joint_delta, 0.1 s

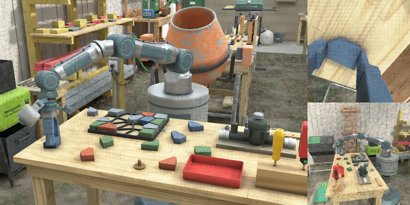R joints 40 67 42 7 65 44, 647 -488 28, 15 1 -99, 99 6 15, 60. Torso joints 132. Base. Camera 1851 46 625, -94 -9 -33, -10 100 -1

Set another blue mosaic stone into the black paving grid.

R500498504500499499490 B500500500
